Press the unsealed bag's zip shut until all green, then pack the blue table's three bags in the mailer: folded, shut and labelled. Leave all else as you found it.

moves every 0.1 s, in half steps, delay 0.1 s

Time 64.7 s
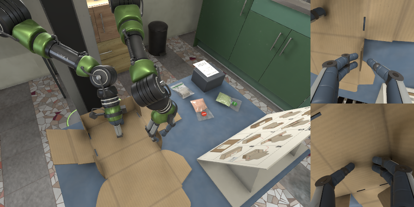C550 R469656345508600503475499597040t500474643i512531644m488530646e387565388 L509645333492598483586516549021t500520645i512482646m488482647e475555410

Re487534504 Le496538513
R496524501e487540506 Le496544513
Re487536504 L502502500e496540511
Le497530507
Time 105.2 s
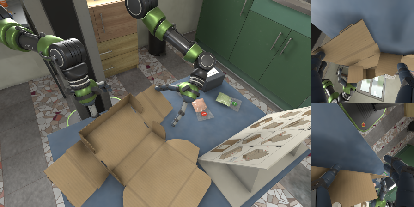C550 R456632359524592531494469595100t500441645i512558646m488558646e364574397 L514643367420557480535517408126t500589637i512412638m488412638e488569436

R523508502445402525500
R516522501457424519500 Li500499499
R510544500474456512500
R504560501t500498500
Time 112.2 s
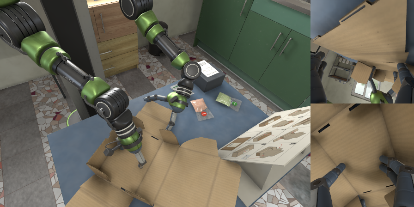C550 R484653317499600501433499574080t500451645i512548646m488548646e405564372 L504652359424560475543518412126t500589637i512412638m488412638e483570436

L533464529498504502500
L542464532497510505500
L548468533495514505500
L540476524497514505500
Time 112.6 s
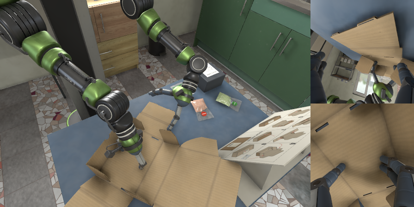C550 R484655316500600500433499574081t500451645i512549646m488548646e407563371 L510646364423559477540517410126t500589637i512412638m488412638e484570438

Ri500499501 L525488514
hold
Ri500498501m500499501
hold
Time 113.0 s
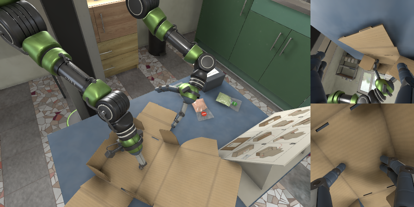C550 R485655316500600500433499574081t500451645i512549646m488549646e407563371 L515644366421557480535517408126t500589637i512412638m488412638e489568436

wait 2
Ri500498500
Ri500497500m500499500 L498498498
hold
Rt500499501 L498500498
hold
Rm500499501
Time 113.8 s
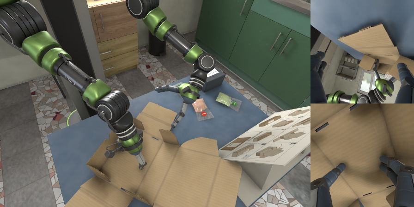C550 R485655316500600501433499574080t500451646i512549646m488548646e407563371 L514644366421558480535517408126t500589637i512412638m488412638e489568435

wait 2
R489508510500504500500
R486508516500508500500 L498498500
R481508521500510500500m500499500
R480508526500512500500t500500499
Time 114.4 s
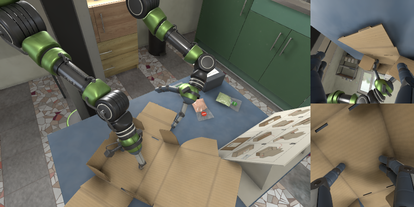C550 R484655317500600500434500575080t500450646i512546647m488547647e406563372 L514644366421557480535517408126t500589637i512412638m488412638e489568435

R478508528500514500500t500501499
R477508530498516500500i500503501m500503501
R475508532498516500500t500501500i500504501m500504501
R473508535498518500500i500506501m500506500
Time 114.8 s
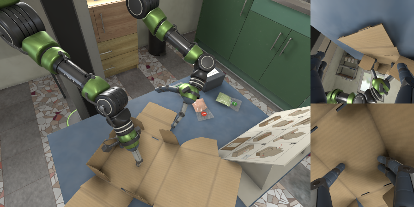C550 R482655320500600501440499580076t500450645i512543646m488544646e403565375 L514644366421557480535517408126t500589637i512412638m488412638e489568436

R471508535500520500500i500506500m500507500
R472508537500520500500i500507500m500508500
R472508537500520498500i500508500
R472508537498522498500i500508500
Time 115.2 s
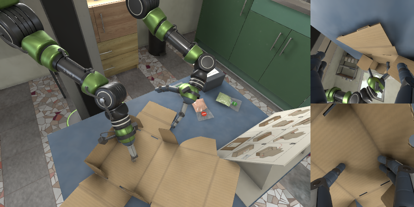C550 R479655325500600501449499586079t500451645i512544647m488548647e399567378 L514644366421557480535517408126t500589637i512412638m488412638e489568435

R471508535498522500500i500508500
R472508537498522500500
R471508535500520500500i500509500
R472508537500520500500m500499500
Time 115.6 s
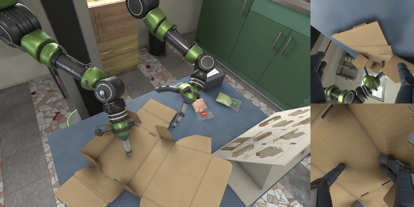C550 R475655330500600500459499591081t500451645i512546646m488551647e395569382 L514644366421557480535517408126t500589637i512412638m488412638e489568435

R471508535498520500500i500509500
R472508537498522500500i500510500
R471508535498522500500m500498500
R472508537500520500500m500497500
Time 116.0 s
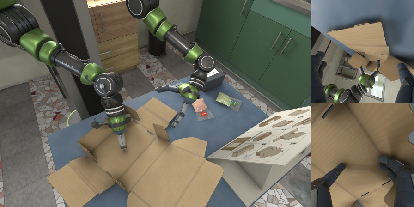C550 R471655336500600500470500595081t500451645i512546646m488551646e391571385 L514644366421557480535517408126t500589637i512412638m488412638e489568435

R471508535500520500500i500511500
R472506537500520500500m500497500
R472508537498522500500i500511500
R471508535498520500500i500511500
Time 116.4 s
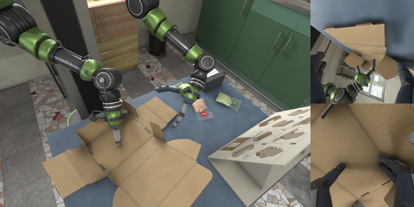C550 R468655341500600501481499598080t500451645i512547647m488548646e388572387 L514644366421557480535517408126t500589637i512412638m488412638e489568435

R477508530498518500500
R480508524500514500500
hold
R491508508498500500500
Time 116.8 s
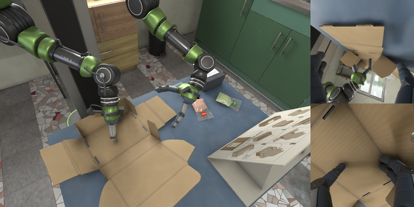C550 R465655345500600501491499600081t500451645i512550647m488548646e386572389 L514644366421557480535517408126t500589637i512412638m488412638e489568435

R494508503498492500500i500507500
R498508498498484500500
R499506494498482500500i500506500
R499506494498484500500i500503500
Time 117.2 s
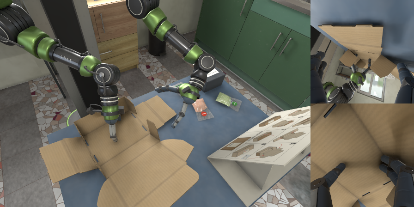C550 R465655346500600501489499599082t500451645i512552647m488548646e385572389 L514644366421557480535517408126t500589637i512412638m488412638e489568435

R497506496498488500500t500501500i500503500
Rt500507500i500494501m500494501
Rt500514499i500487500m500488500
Rt500519499i500482501m500484500
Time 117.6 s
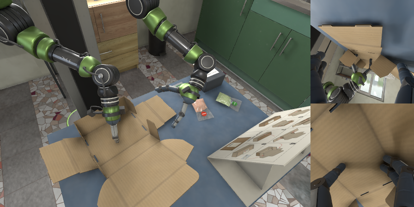C550 R466655345500600500482500598084t500452645i512556646m488549646e385572389 L514644366421557480535517408126t500589637i512412638m488412638e489568435

Rt500511499i500485500m500488500
Rt500501500m500496500
Rt500492501i500494500m500504501 L488504490500496500500
Rt500490501i500497500m500505500 L472516474502490498500
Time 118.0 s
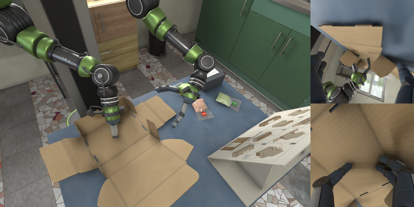C550 R465655345500600501481499598059t500467644i512546646m488539646e385572389 L514644366421557480535517408126t500589637i512412638m488412638e489568435

Rt500490501i500499501m500506501 L453526461504486497500
Rt500492500 L446530452503484495500
Rt500494500i500500501m500506500 L444530454503486495500
R494508501t500496500 L449530458501488496500
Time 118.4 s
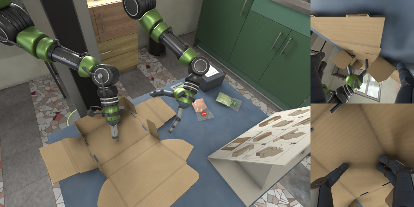C550 R465655345500600500481500598070t500457645i512546646m488541646e385572389 L509648360423559476541518411126t500589637i512412638m488412638e485569436

Rt500496500i500501500m500508500 L453526463
Rt500496500i500502500m500507500 L456520469500496500500
R496496501t500490500i500507500m500509500 L461510470
R497476496t500481500i500517500m500519500 L463500472498502502500
